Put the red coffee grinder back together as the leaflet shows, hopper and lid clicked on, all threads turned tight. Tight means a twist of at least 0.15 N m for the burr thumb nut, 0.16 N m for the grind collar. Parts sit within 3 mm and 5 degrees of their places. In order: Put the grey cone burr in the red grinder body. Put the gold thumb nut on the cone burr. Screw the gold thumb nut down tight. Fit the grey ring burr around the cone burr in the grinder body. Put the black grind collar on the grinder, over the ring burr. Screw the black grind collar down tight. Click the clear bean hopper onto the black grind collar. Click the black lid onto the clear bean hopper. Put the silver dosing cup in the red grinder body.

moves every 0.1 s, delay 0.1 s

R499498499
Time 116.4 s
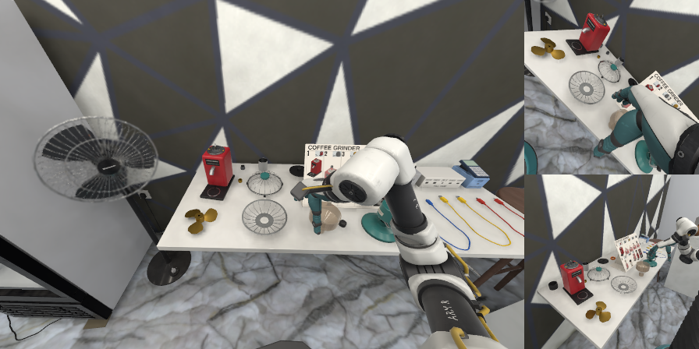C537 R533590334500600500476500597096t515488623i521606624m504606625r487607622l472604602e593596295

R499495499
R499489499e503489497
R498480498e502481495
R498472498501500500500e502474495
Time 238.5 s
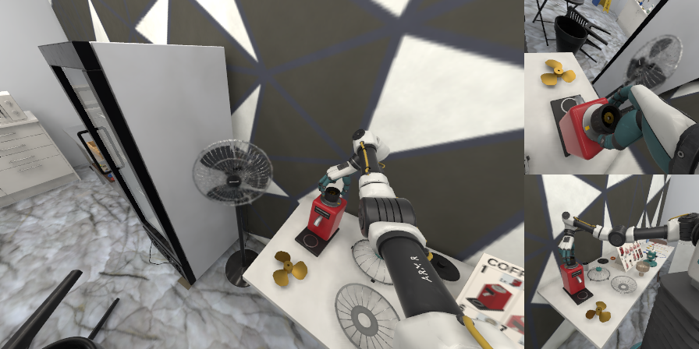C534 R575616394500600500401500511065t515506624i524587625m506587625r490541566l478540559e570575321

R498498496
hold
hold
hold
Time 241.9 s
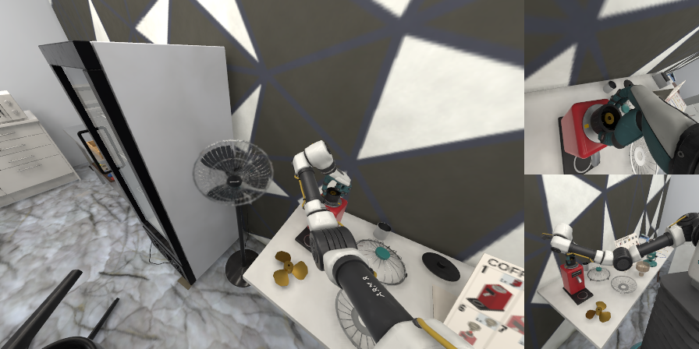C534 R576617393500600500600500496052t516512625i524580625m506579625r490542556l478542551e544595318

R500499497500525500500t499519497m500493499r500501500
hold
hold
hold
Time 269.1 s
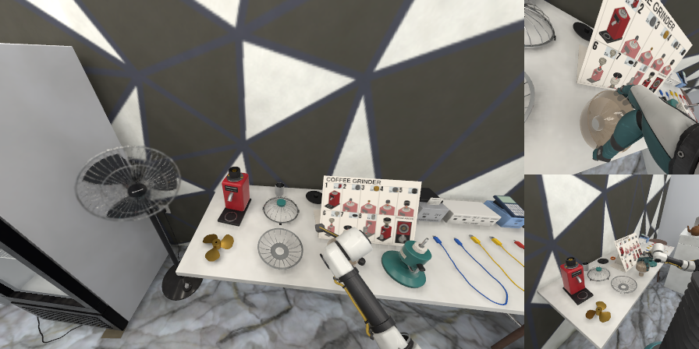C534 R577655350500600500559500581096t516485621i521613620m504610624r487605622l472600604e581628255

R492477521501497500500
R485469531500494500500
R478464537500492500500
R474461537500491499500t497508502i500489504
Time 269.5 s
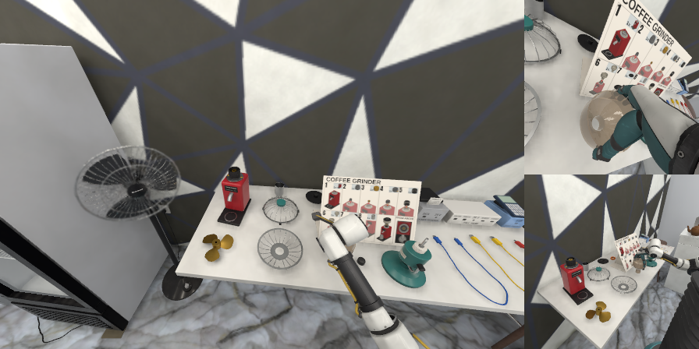C534 R573646359499600500554500584096t516485621i521613620m504610624r487605622l472600604e577628263

R472460533500490499500
R471458530501489500500
R470457527501488500500
R469456525500488500500
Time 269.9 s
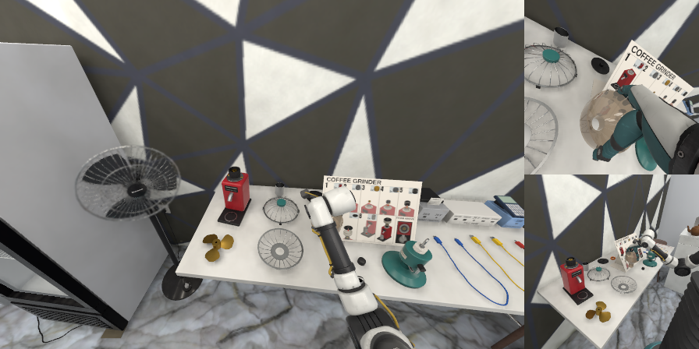C534 R562629374500600500540500592096t516484621i521613620m504610624r487605622l472601604e560626285

R467455524500487500500t496508501i500488504r501497501
R466455522500487500500
R465455521501486500500
R465456519501486500500
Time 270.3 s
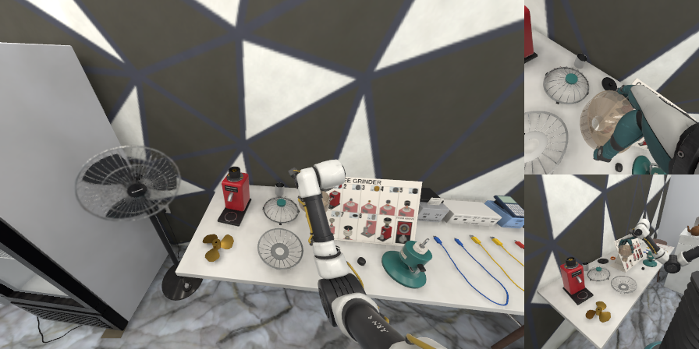C534 R548612383500600500522500597096t514485620i521612620m504610624r488605622l472601604e546616301

R465455517501486500500
R464456516500486500500t499507502m500490502
R463456515500486500500
R461457515501486500500
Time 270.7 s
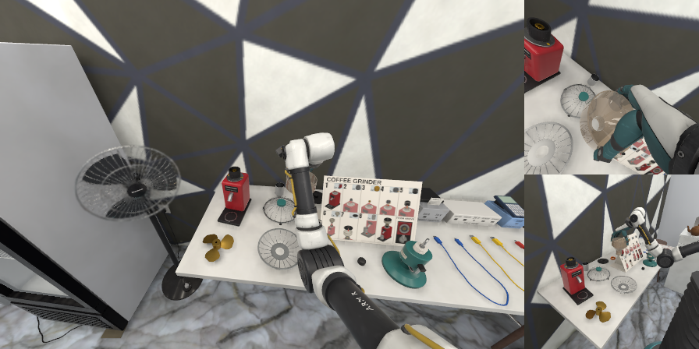C534 R536597390500600500505500600096t514484620i521612620m504609624r488605622l472601604e537607310

R460457513501487500500
R459458512500488500500
R459459511500488500500
R457460512501489500500
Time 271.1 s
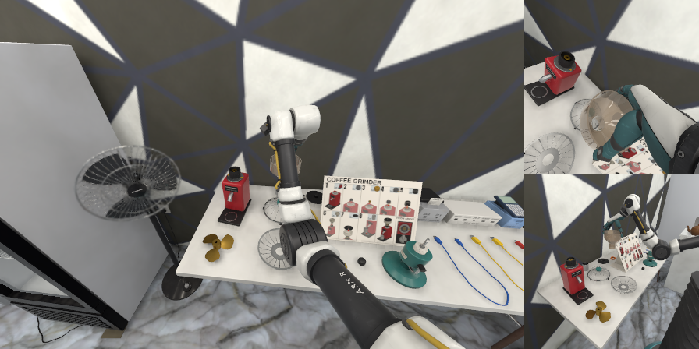C534 R520580396500600500487500599096t515484620i521612620m504610624r488605622l472601604e525591318

R456462511501490500500
R454465509501491500500
R454470508501492501500
R456479506500493501500
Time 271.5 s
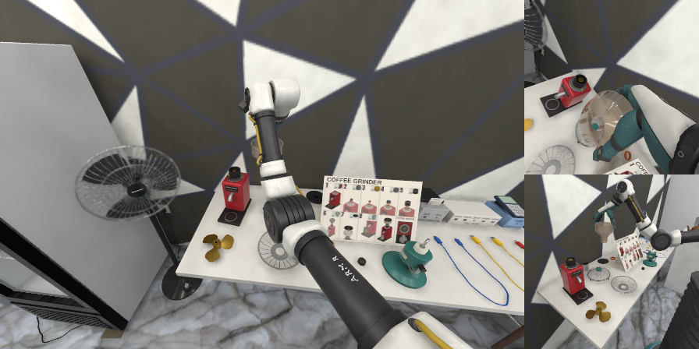C534 R500565401500600500472500596096t515484620i521612620m504610624r488605622l472601604e513570321

R467487504
R483494501501498500500
R496497499
hold
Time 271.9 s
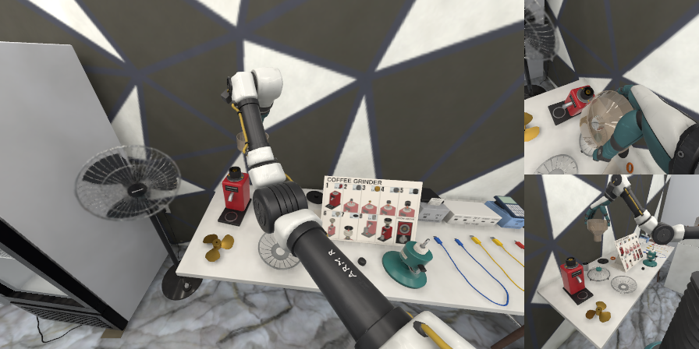C534 R492562402500600500468500595096t515484620i521612620m504610624r488605622l472601604e510565320

hold
hold
Rt499507501i499489504
R499498497
hold
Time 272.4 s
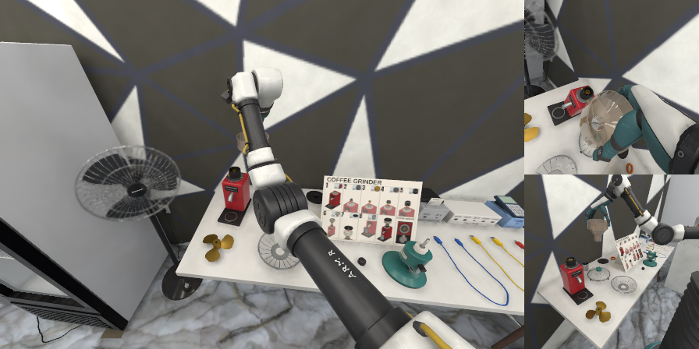C534 R492562402500600501468499595096t515484620i521612620m504609624r488605622l472602604e510565320

hold
hold
B502499502
B509496506
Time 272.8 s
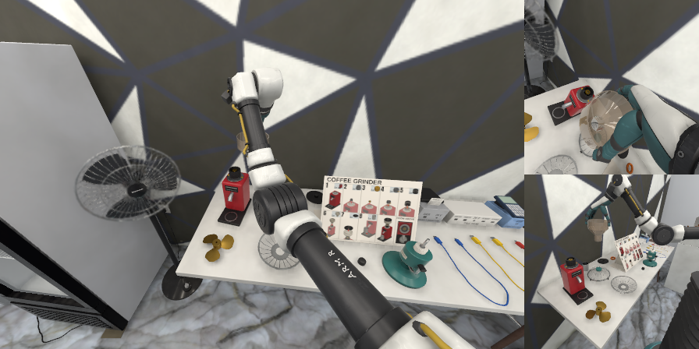C534 R492562402500600501468499595096t516484620i521612620m504609624r488604622l472602604e510565320

R499498499499500500500 B518492513
B528488520
B535485525
B541482529
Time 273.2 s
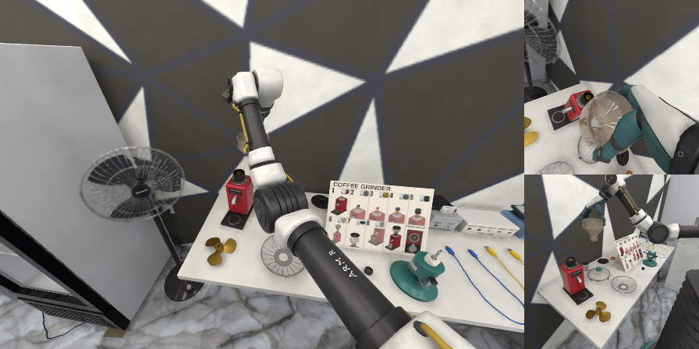C534 R492562403500600500468500595096t516484620i521612620m504609624r488604622l472602604e510565322

B543481531
Rt497507502i500488504 B542482530
B539483528
B533485524
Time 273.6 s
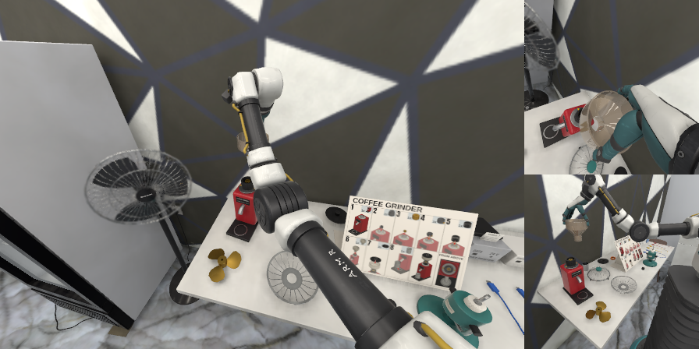C535 R492563402500600499468500595096t515483620i521611620m504609624r488604622l472602603e510565317

B526488520
B517493513
B508497506
hold
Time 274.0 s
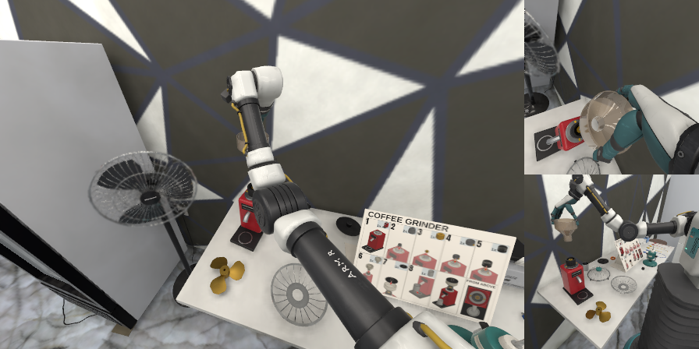C535 R492562401500600500468500595096t515483620i521611620m504609624r488604622l472602603e509565318

hold
hold
hold
hold
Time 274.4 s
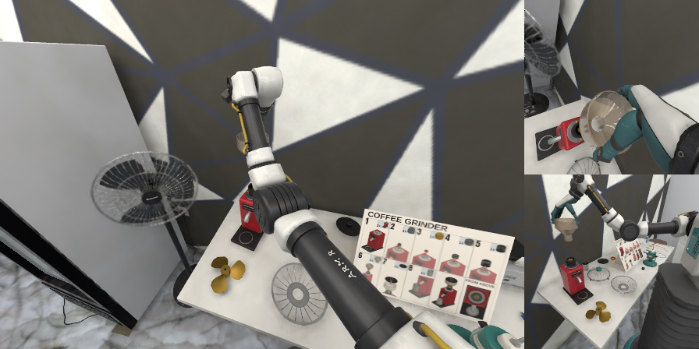C534 R492562402500600500468500595096t515483620i521611620m504609624r488604622l472602603e510565321

hold
hold
hold
hold
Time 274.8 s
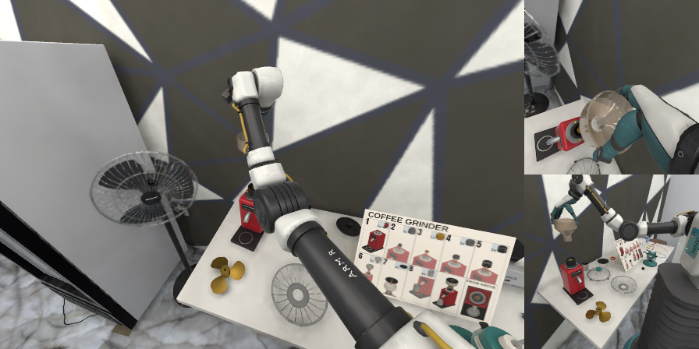C534 R492562402500600500468500595096t515483620i521611620m504609624r488604622l472602603e510565320

hold
R499501499
R499507499e501508501
R499516499e500518502
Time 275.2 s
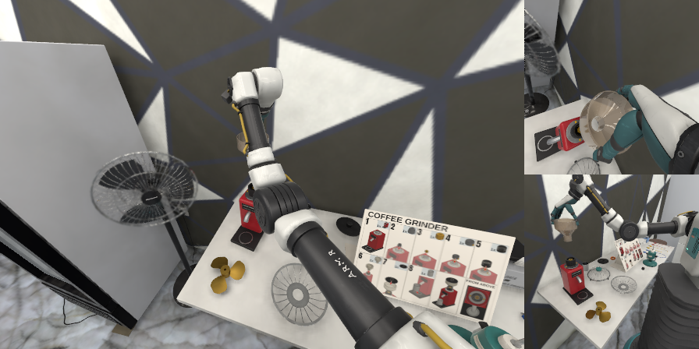C534 R492562402500600500468500595096t515483620i521611620m504609624r488604622l472602603e510565320

R499525499e500527503
R499528499e500530503
R499525499500500500500e500528502
R499520498e499524503
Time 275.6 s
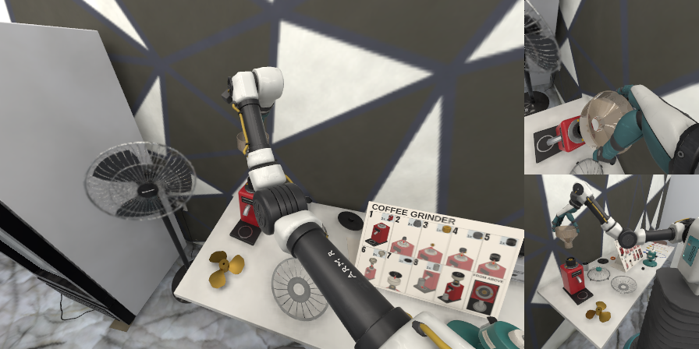C535 R493564401500600500468500595096t515483620i521611620m504609624r488604622l472602603e510565319

R499517497e499523504
R499514497e499521504
Re500513504
R500498498t499508502i499489504m501491502r500498500
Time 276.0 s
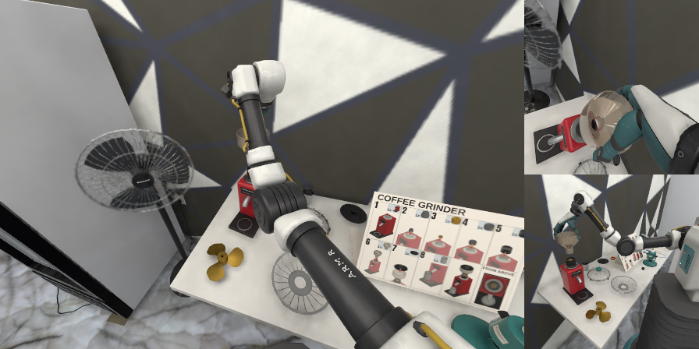C537 R493561397500600500468500595096t515483620i521611620m504609624r488604622l472602603e510566318

hold
hold
hold
Ri499487504r500499500
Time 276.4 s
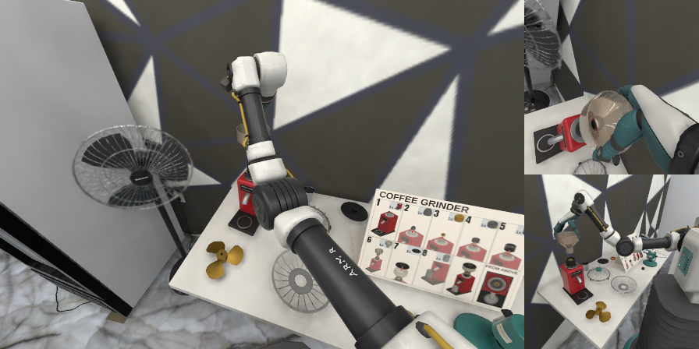C537 R494560397500600500468500595096t516483620i521612620m505609625r488604622l472602603e510565318

R499501500
R499505503
R499510505
R500518501
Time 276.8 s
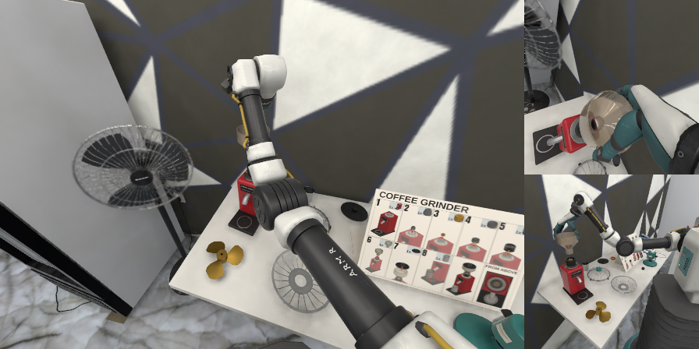C537 R494561398500600499468500595096t516483620i521611620m505609625r488604622l472602603e511565318

R500521496501500500500
R499515494
hold
hold
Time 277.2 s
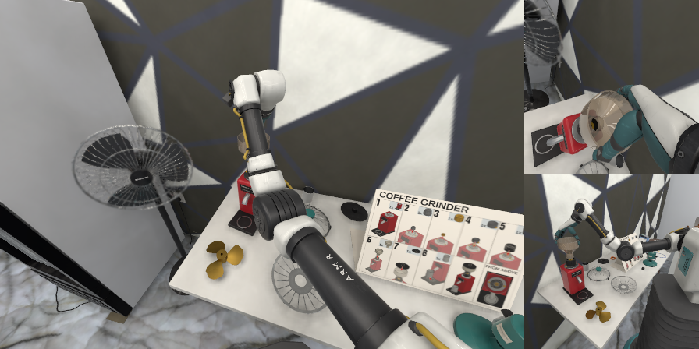C537 R494568398500600500468500595096t516483620i521611620m505609625r488604622l472602603e510572317

hold
hold
R500503499
R500509499
R500514499
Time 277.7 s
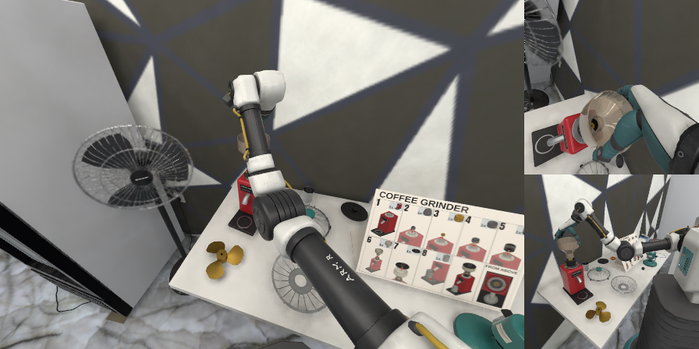C537 R494569398500600500468500595096t516483620i521611620m505609625r488604622l472602603e511573316

R500513499
R499508499500500499500
hold
hold
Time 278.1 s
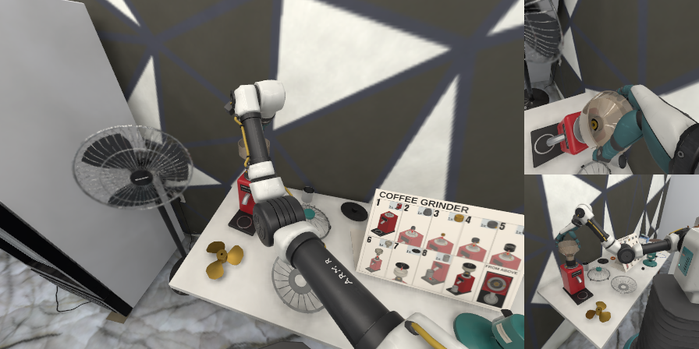C537 R494574398500600500468500595096t516483620i521611621m505609625r488604622l472602603e511576316

hold
hold
R499503499
R499506499
R499510498t497508502i500489504m499491501
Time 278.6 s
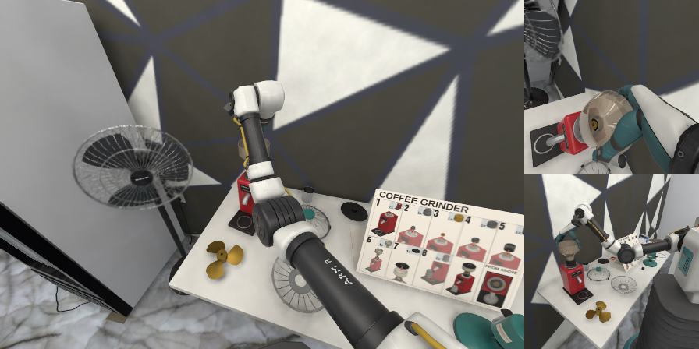C537 R494574398500600500468500595096t516483620i521611620m505609625r488604622l472602603e510576316

R499513499
R499516499
R499518500499500500500t500513503i500491503m500494500r500500501
hold
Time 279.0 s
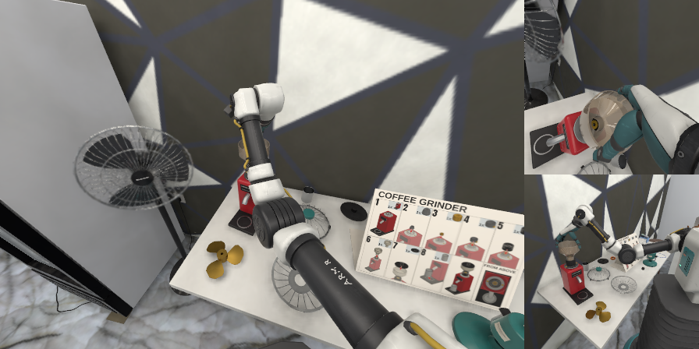C536 R494575399500600501468499595096t515484620i521613620m504609624r487605622l472602603e511577317

hold
R499517502
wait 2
R499513500
R499508499
